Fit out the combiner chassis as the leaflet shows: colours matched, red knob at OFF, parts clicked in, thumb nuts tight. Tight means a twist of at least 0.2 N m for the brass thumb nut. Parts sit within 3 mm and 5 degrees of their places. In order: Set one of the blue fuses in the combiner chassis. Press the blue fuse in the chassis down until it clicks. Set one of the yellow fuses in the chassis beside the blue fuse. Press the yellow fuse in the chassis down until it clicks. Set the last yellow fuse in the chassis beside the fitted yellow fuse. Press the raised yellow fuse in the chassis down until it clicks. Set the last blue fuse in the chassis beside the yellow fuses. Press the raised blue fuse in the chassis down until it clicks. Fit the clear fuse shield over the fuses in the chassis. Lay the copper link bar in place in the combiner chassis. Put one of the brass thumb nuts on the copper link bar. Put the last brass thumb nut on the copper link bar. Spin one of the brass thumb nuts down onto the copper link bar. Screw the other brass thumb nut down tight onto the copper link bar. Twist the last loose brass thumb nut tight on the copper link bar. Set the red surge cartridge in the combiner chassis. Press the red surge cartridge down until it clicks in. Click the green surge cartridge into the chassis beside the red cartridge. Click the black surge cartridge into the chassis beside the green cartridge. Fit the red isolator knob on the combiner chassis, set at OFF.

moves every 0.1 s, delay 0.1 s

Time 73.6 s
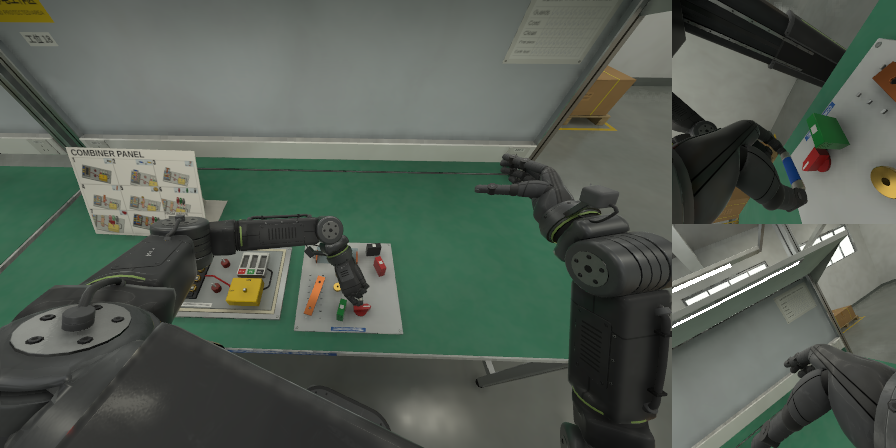C551 R567570335434525571571491569080t513490603i518589604m503590605r489590602l476588586e588617236 L508654319544589507481501598031t513491605i513433605m505462553r492465548l482465543e421594314

L458483509498481506500
L457484510498481506500r499499499
L455486510497481505500e461474486
L453488511496480505500
L451490512495480505500
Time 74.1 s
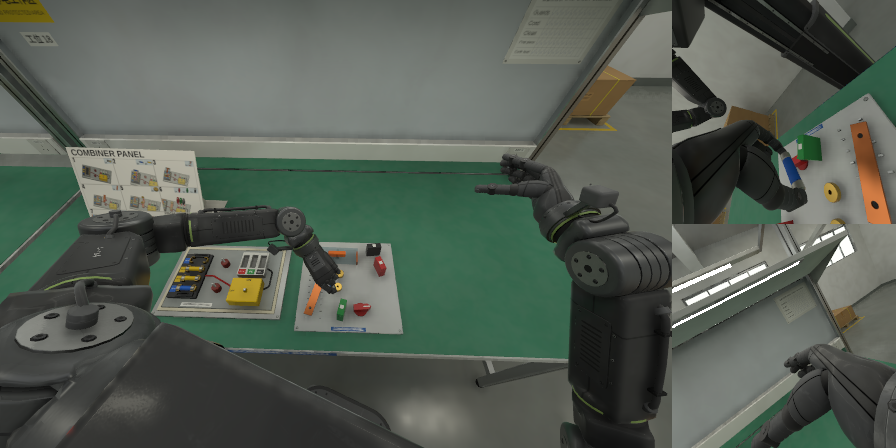C551 R567570335434526571571491569080t513490603i518589604m503590605r489590602l476588586e588617236 L489648324533593516452502588031t513491605i513433605m505462553r491464547l482465543e403584308

L449493513494481505500
L449495513494481505500
L448498513493481506500
L447498514492480506500
L446499514492480506500
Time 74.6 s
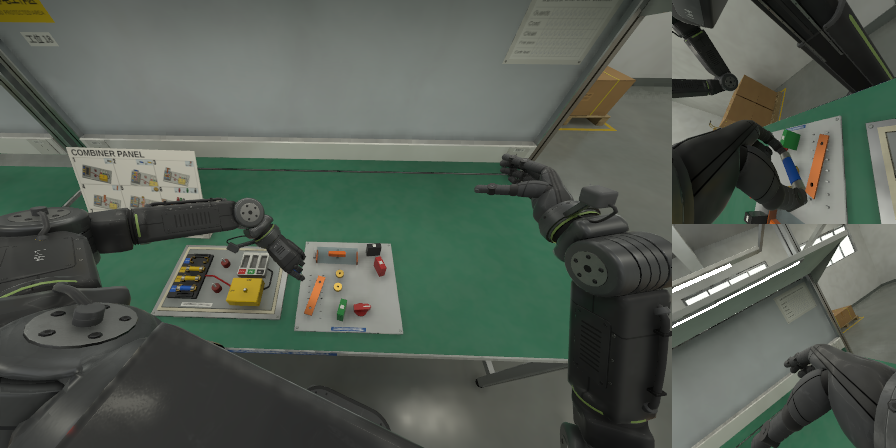C551 R567570335434526571571491569080t513490603i518589604m503590605r489590602l476588586e588617236 L465646330521597514428505569031t513491605i513433605m505462553r491464547l482465543e390573299

L447498514493480506500
L447499514494480506500
L447499514495480507500
L446499514495480507500
L443500514497481506500
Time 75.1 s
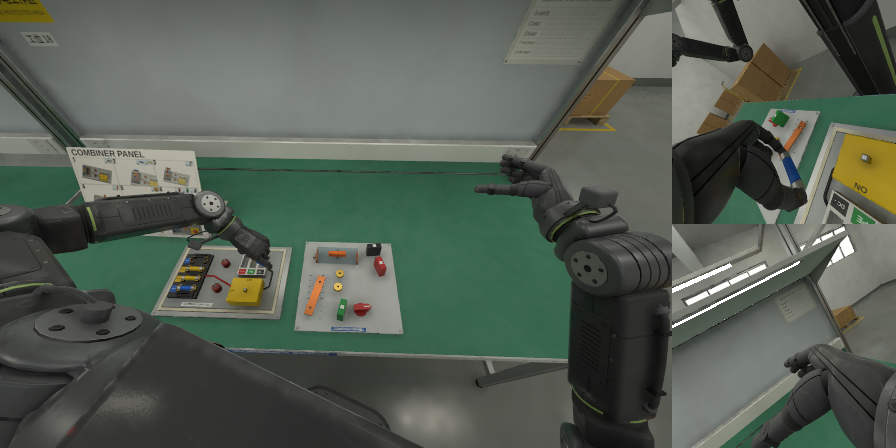C551 R567570335434526571571491569080t513490603i518589604m503590605r489590602l476588586e588617236 L441646337508599509410503543031t513491605i513433605m505462553r491464547l482465543e384565293

L440502515499481505500
L439505515501483504500
L439507515503484503500
L438509514505487501500
L438511514507488500500
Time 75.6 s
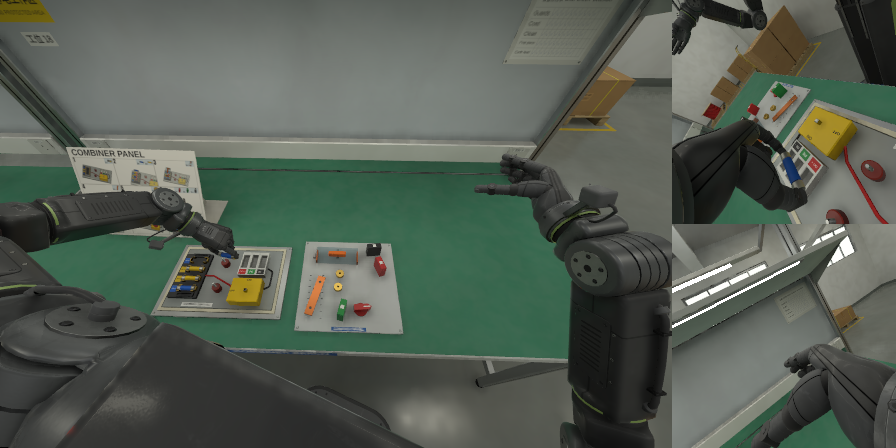C551 R567570335434526571571491569080t513490603i518589604m503590605r489590602l476588586e588617236 L414649344501599511402499519031t513491605i513433605m505462553r491464547l482465543e381560289

L438513513509489499500
L441514513509490499500
L450517511508492499500
L461520509507494499500
L477523505
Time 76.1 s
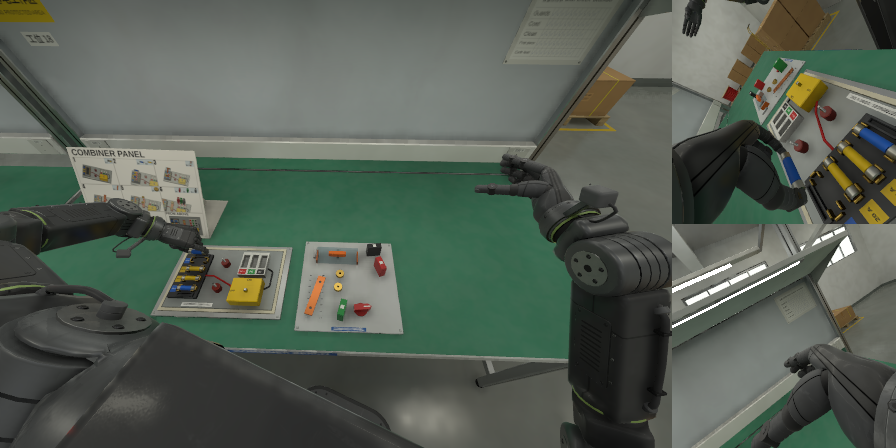C551 R567570335435526571572491569080t513490603i518589604m503590605r489590602l476588586e589617237 L390655350502597523400501504031t513491605i513433605m505462553r491464547l482465543e383566290

L490523501
L499517499
hold
hold
hold
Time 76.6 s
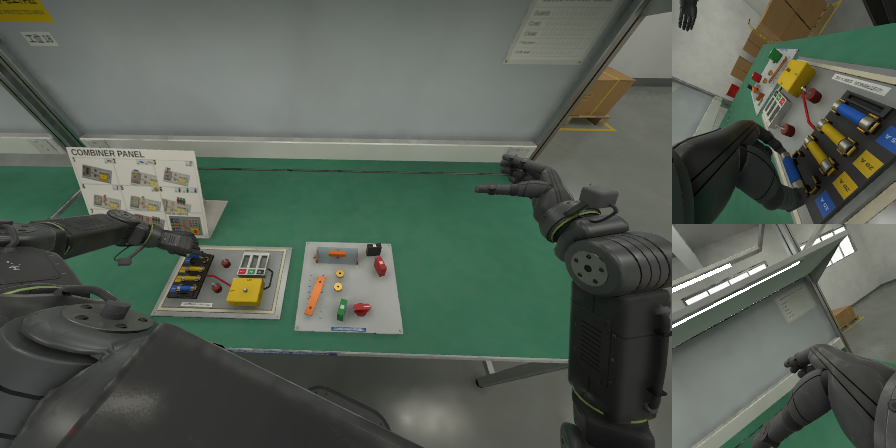C551 R567570335435526571572491569080t513490603i518589604m503590605r489590602l476588586e589617236 L387662351501597524400500503031t513491605i513433605m505462553r491464547l482465543e385572292

hold
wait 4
L502499498
hold
hold
L500498499
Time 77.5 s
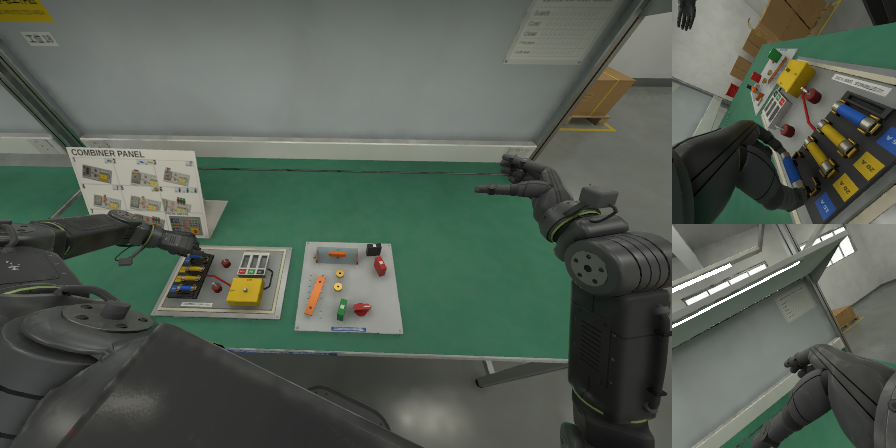C551 R567570335435526571572491569080t513490603i518589604m503590605r489590602l476588586e589617236 L387662351501597524400500503031t513491605i513433605m505462553r491464547l482465543e385572292

hold
L501499499500500502500
L502501498500499505500
L502502498500499508500
L502503498501499510500
L502503498501500508500
L501504498
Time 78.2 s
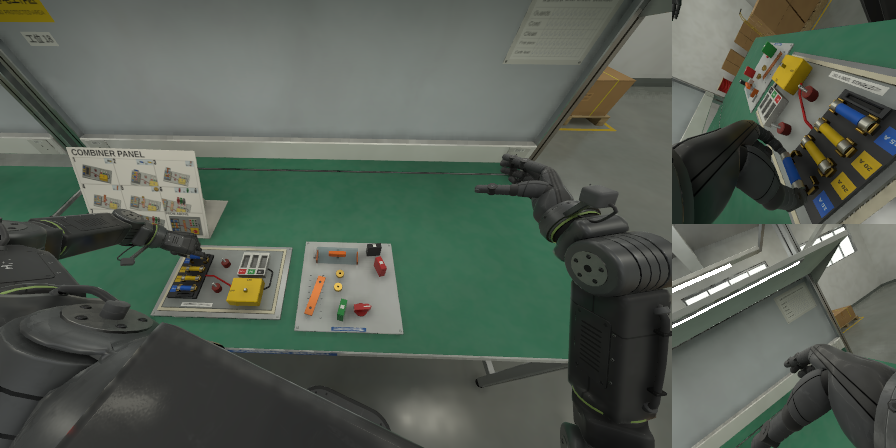C551 R567570335435526571572491569080t513490603i518589604m503590605r489590602l476588586e589617236 L387663351491597525400491502031t513491605i513433605m505462553r491464547l482465543e384569291

L501504498
L503504498
L503502499500500499500
L502501499500500496500
L500501499500500492500
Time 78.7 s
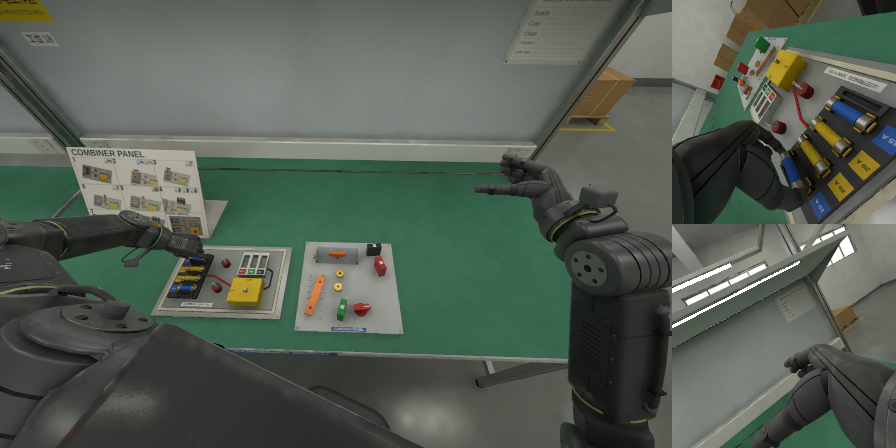C551 R567570335435526571572491569080t513490603i518589604m503590605r489590602l476588586e589617236 L388665351490596525401489503031t513491605i513433605m505462553r491464547l482465543e384570291

L499501499500500490500
L499501499500500492500t500493500i500506500
Lt500499500i500499500
L500498498t500501500
Lt500502500i500499500
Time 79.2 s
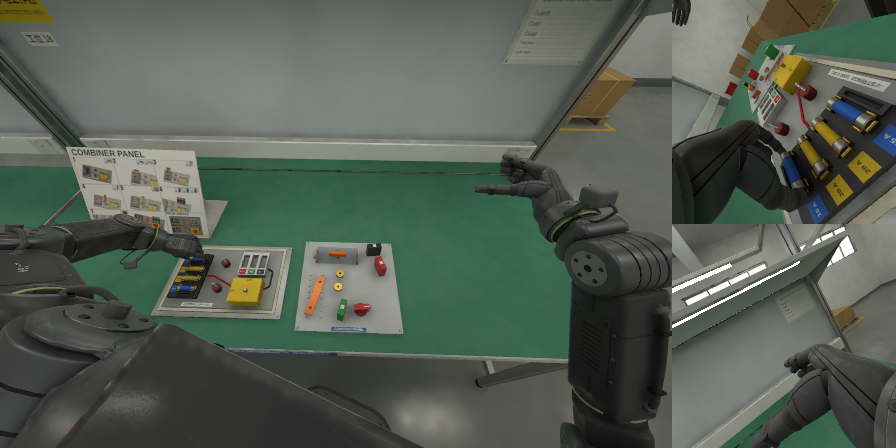C551 R567570335435526571572491569080t513490603i518589604m503590605r489590602l476588586e589617236 L388666351500597525400500503032t513492605i513432606m505462553r491464547l482465543e386574292

L500497499500500500500t500502500i500498500
L499494500t500502500i500497500
L499492500t500503500i500496500
L499490499t500502500m500501504r500502502l500501503e496497496
L500491498t500501500i500498500m500502506r500502505
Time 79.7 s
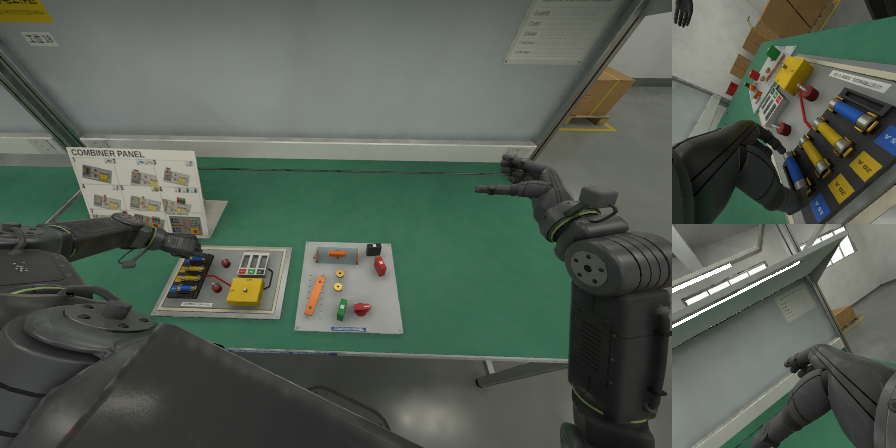C551 R567570335435526571572491569080t513490603i518589604m503590605r489590602l476588586e589617236 L387664351500597524400500502038t513496605i513427605m505462553r491464547l482465543e385573291

L501494498m500501506r500501504l501502503
Lm500500505l501502503
Lm500499504r500500502
hold
Lr500500502l500500501
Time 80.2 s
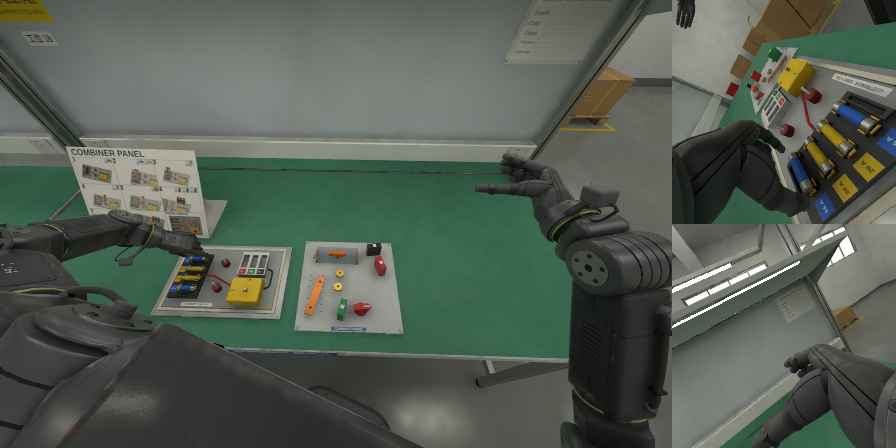C551 R567570335435526571572491569080t513490603i518589604m503590605r489590602l476588586e589617237 L387662351500597524400500503039t513496605i513426605m505463562r491466552l482468548e384572291

L500498499t500496500i500505500r500500503l500499502
L500497498t500490500i500511500
L500496499t500490500i500511500
Lt500490500i500511500
L501499499t500491500i500512500
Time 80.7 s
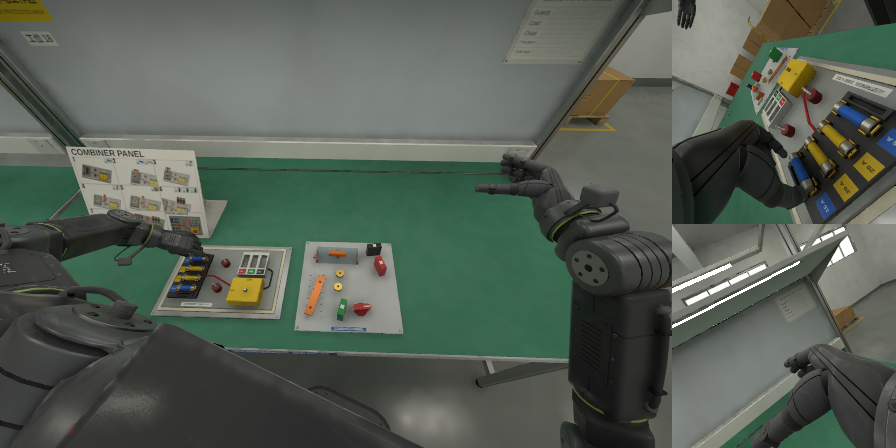C551 R567570335435526571572491569080t513490603i518589604m503590605r489590602l476588586e589617237 L387661351501597524400500503023t513486605i513438606m505463562r491466555l482467550e384572291

Lt500491500i500506500
L501501498t500491500i500506500
L500501498t500496499i501507499e501505498
L500502498i500503500e501508498
L500504498t500498499i500502499
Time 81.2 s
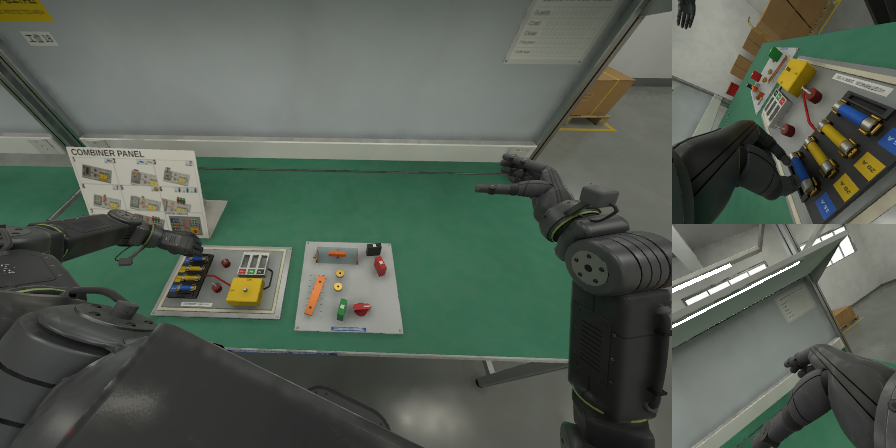C551 R567570335435526571572491569080t513490603i518589604m503590605r489590602l476588586e589617236 L387662351501597524400500503007t513476604i513449605m505463562r491466555l482467550e384573290

L501505499t500494499i500505498m500500499r500500499l500500499
L501506500t500498500i500499500m500501500r501500500l501500500
L501507500t500499500i500502500
L501509500t501495499i501505499m500500498r500500498l500500499
L501510500t500491497i501508497m500500497l500500498e504514499
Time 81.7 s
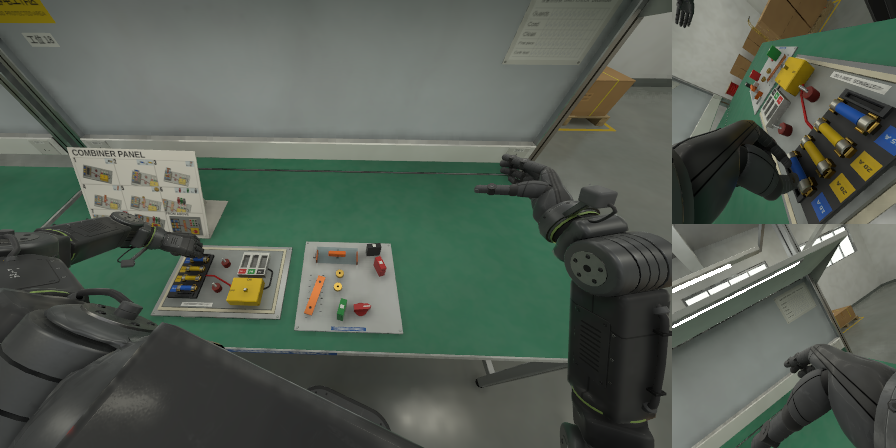C551 R567570335435525571572491569080t513490603i518589604m503590605r489590602l476588586e588617237 L387664352501597525400500502003t513473604i514452604m505464562r492466555l483467550e385576291

Lt501492498i501506498r499500497
Lt500498500i500499500m500500497l501500498
Lt500506503i498490503m500500502r500500502l500500502
L502505499t500508503i498490503m500500502l500500502
Lt500508503i498489503r500500502
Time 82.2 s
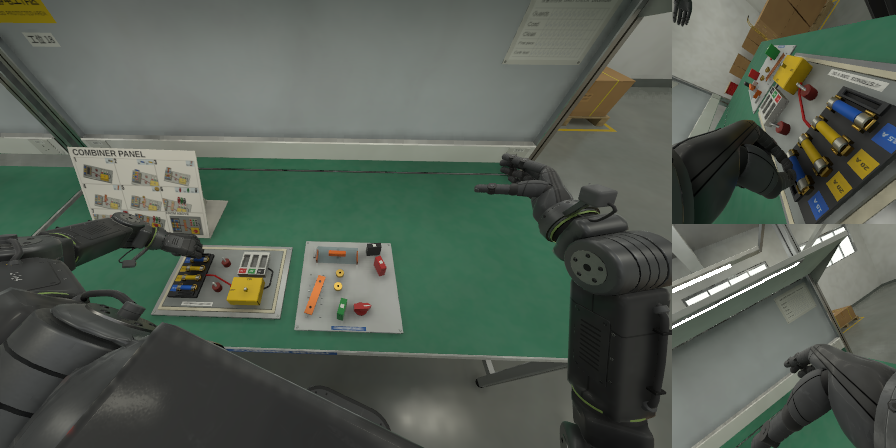C551 R567570335434525571572491569080t513490603i518589604m503590605r489590602l476588586e588617238 L387665352500597525400499502000t513469603i514454604m505464560r492466554l482467549e385578291

Lt500509503i498490503m500500502r500500501l500500501
Lt500509502i498489502
L499501500t500510502i498489502
Li498489502
Lt501509502
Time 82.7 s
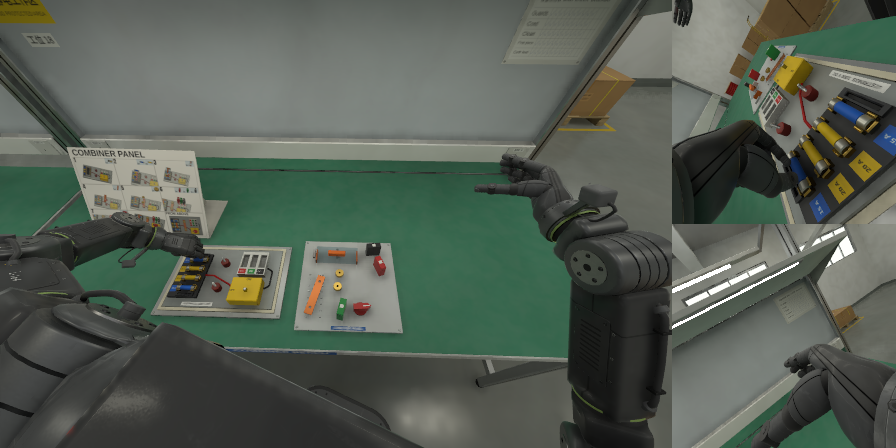C551 R567570335434525571572491569080t513490603i518589604m503590605r489590602l476588586e588617237 L387664352500597525400500502005t512474605i513448605m505464562r492466555l482467550e385577291

hold
hold
L502498496t502502500
L503495495t502503499i500497500
L502488495t502502499
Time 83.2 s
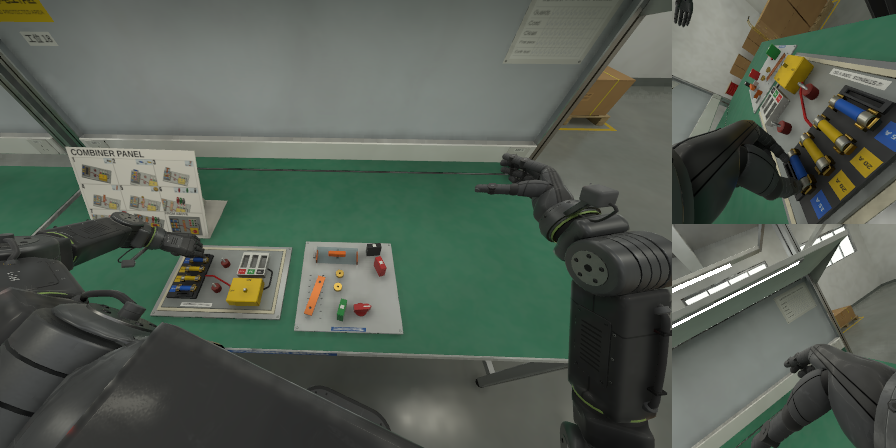C551 R567570335435526571572491569080t513490603i518589604m503590605r489590602l476588586e588617237 L387664351500597525400500502015t511480606i512442606m505464562r492466555l482467550e385577290

L501482497t502500499i500500499
L501479498t500497499i500503499
L501479499t499496500i500504500
L501485499i500503500
hold
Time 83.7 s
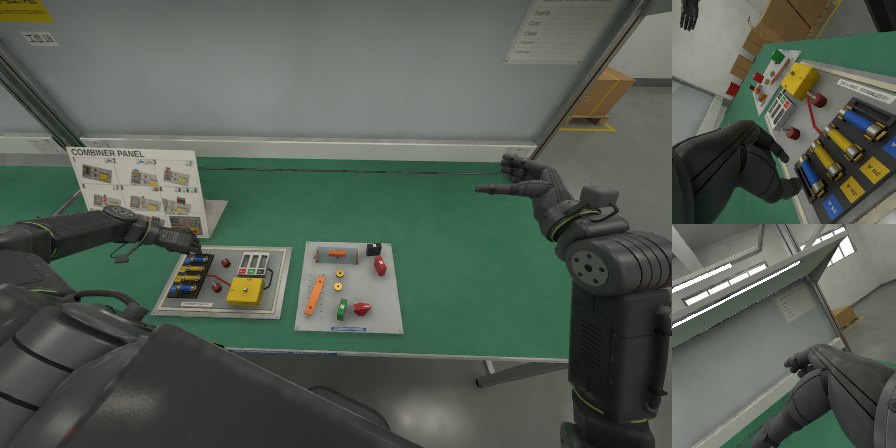C551 R567570335435526571572491569080t513490603i518589604m503590605r489590602l476588586e589617237 L388657351500597525400500502012t513478605i512444606m505464562r492466555l482467550e382568288

Lt500499500
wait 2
Lt500501500i500498500m500500501
Lt500508501i500490501m499499509
Lt500520502i503479502m499491527
Lt500528499i506472499m498468538
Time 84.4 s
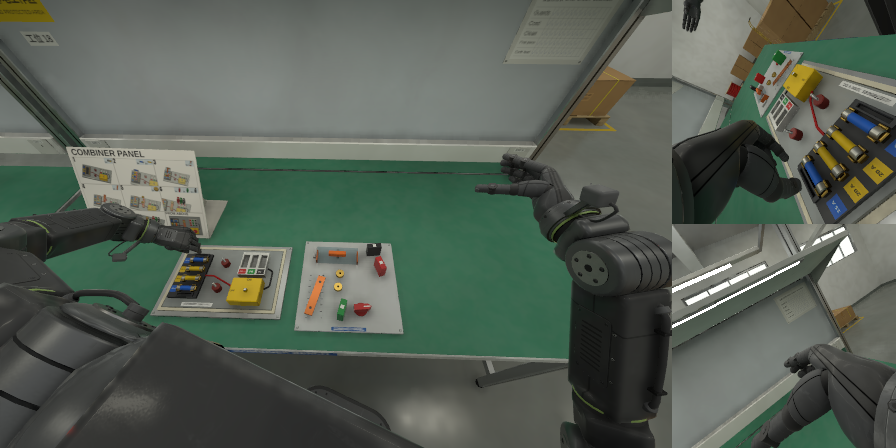C551 R567570335435526571572491569080t513490603i518589604m503590605r489590602l476588586e589617237 L388656351501597524400500502025t512486606i513433607m504463575r492466555l482467550e382568288

Lt500525497i505478497m500449531
Li505488497m501462515
Lm502477502
Lm501491499
hold
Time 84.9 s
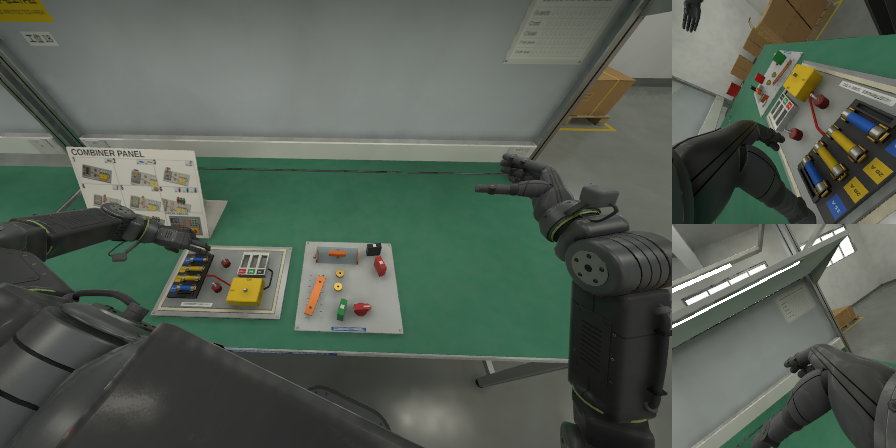C551 R567570335435526571572491569080t513490603i518589604m503590605r489590602l476588586e589617237 L388656351501597524400500502081t512510603i520411604m505414606r492466555l482467550e382568288

L505497498499499501500t500495501i500506501m500507500
L512495499496498502500t500489501i500511501m500512500
L524490500493495504500t500486501i500513500m500512500
L537486502490493505500t500488500i500511500m500512500
L547483502488490507500t500489500i500512500m500512500
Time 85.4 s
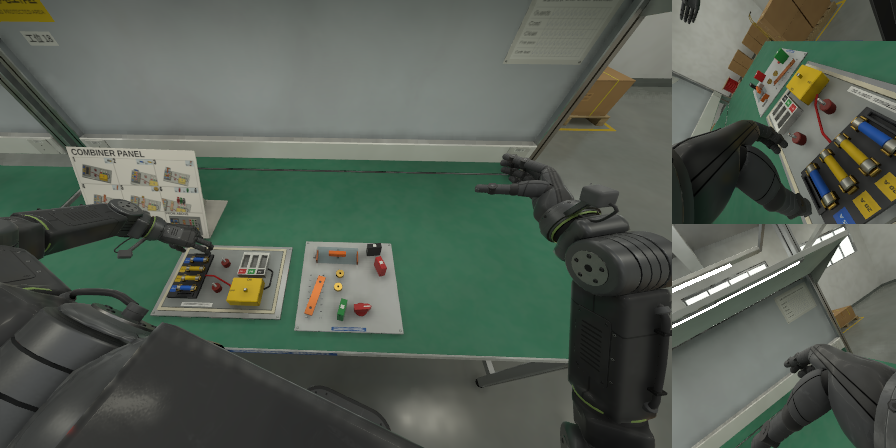C551 R567570335435526571572491569080t513490603i518589604m503590605r489590602l476588586e589617237 L395654351495598517400496498059t512496605i520426605m505425605r492466555l482467550e382564288

L554482503487488508500t500487500i500512500m500512500
L558483503488486508500t500496500i500504500m500505500
L561485503491484507500t500494500i500501500m500502500l500500499
L561488503495481506500t500500499i500502500m500502500l501500500
L560491503499479504500t500496500i500505500m500504500
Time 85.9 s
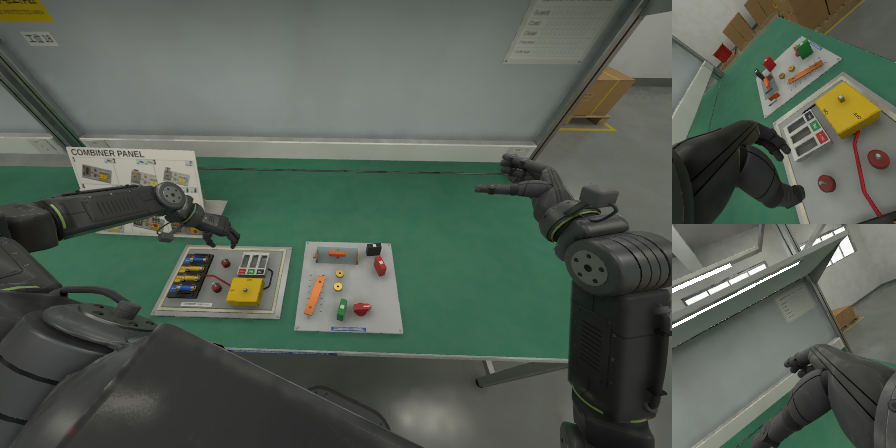C551 R567570335435526571572491569080t513490603i518589604m503590605r489590602l476588586e588617237 L419648352482598498404482478038t512486604i520435605m505436605r492466555l482467550e382563290

L557494501502479503500t501500500i500501500m500501500
L553496500505479501500t500494499i500502499m500502499l500500499
L551498500507479501500t500499500i500502500m500501500l499500500
L550499500508479500500t500499500i500502500
L550499501508479500500t500495500i500503500m500503500r500500499l500500499
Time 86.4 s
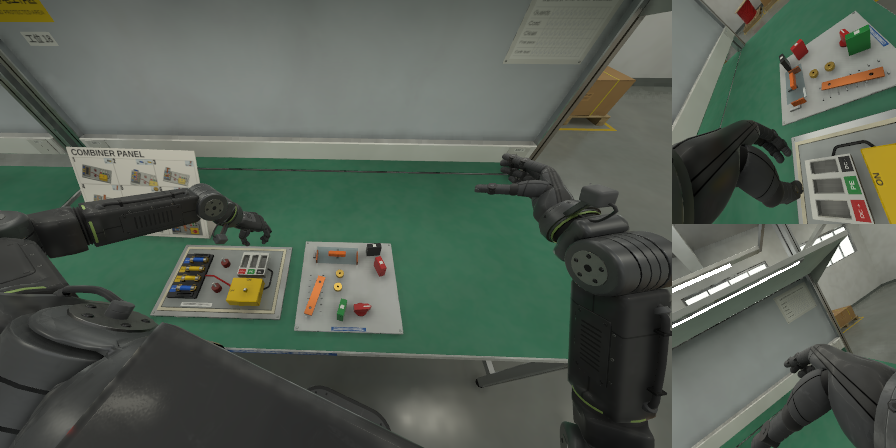C551 R567570335435526571572491569080t513490603i518589604m503590605r489590602l476588586e588617237 L442646353479598498417481448032t513483604i520439605m505439605r492466555l482467550e385570293

L549499501508478499500t500499500i500501500m500501500r500500501l501500500
L549499501508478499500t500495499i500503499m500503499r500500499l501500500
L548500501507478498500t500502500i500499500m500499500r500500501
L546500501506479497500
L545501501506479496500
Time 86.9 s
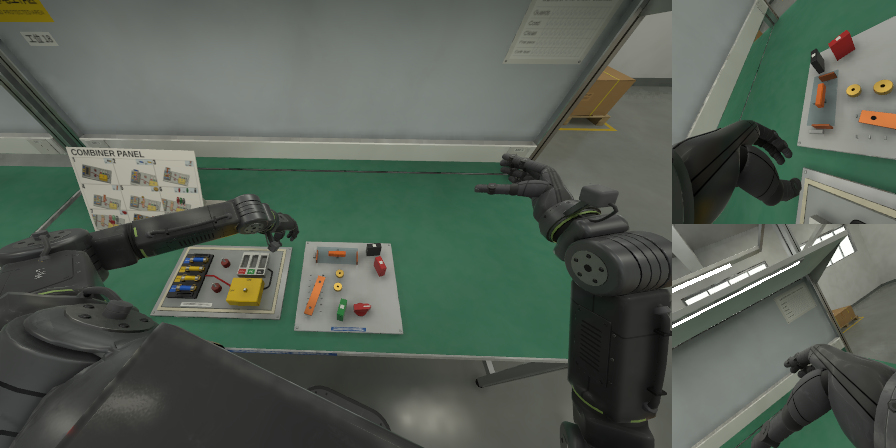C551 R567570335435526571572491569080t513490603i518589604m503590605r489590602l476588586e588617237 L462646354481598501435488425027t513480604i520441605m505440605r492467555l482467550e392583296

L543502500505479495500
L541503500504479495500
L539503500503479494500
L538503501502479493500
L538504500501479493500
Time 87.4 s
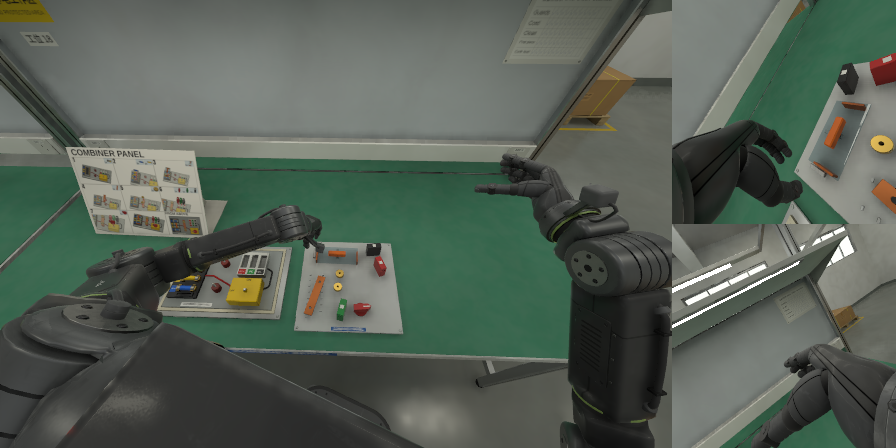C551 R567570335435526571572491569080t513490603i518589604m503590605r489590602l476588586e588617237 L482648355489599502465498406030t513482604i520440605m505439605r492467556l482467550e410603299

L537504500501480493500
L535506500501481493500e535511512
L531508500500483494500e525491525
L522511500500487495500e517483527
L512514500e510490516
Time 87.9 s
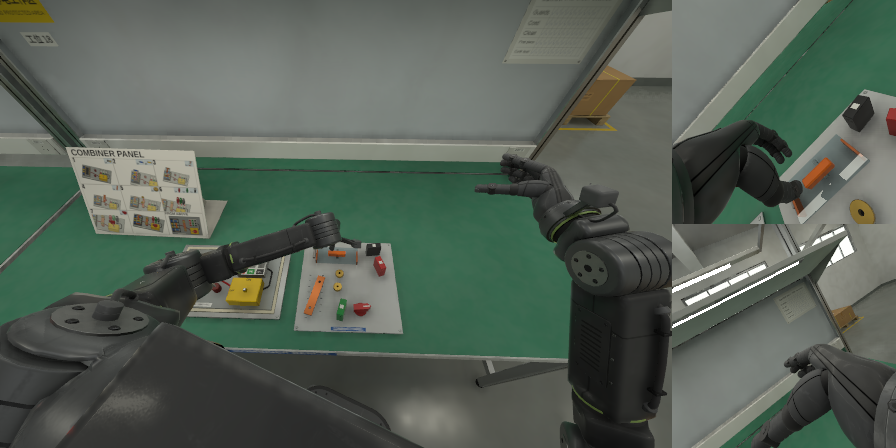C551 R567570335435526571572491569080t513490603i518589604m503590605r489590602l476588586e588617237 L497651355498600500492500400030t513482604i520440605m505439605r492467556l482467550e423606306

L504514500500497498500e506498505
hold
hold
hold
hold
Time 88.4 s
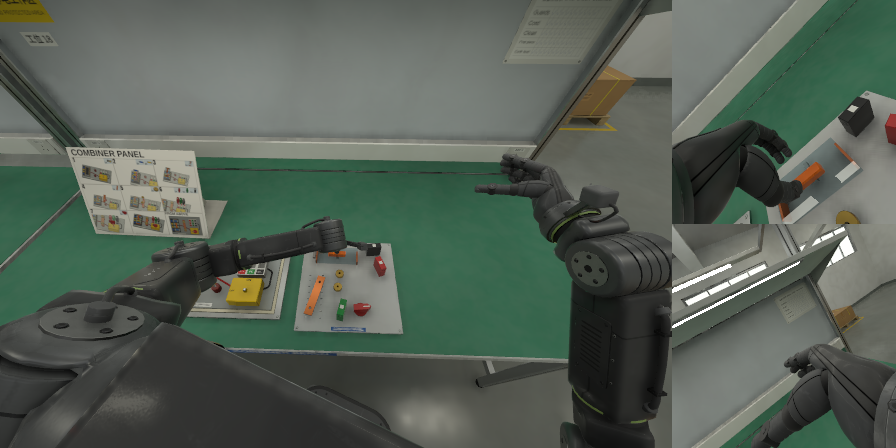C551 R567570335435526571572491569080t513490603i518589604m503590605r489590602l476588586e588617236 L498655356500600500495500400030t513482604i520440605m505439605r492467556l482467550e425605307

hold
hold
hold
L499500499
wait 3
L499509499
L499519499
L499526499
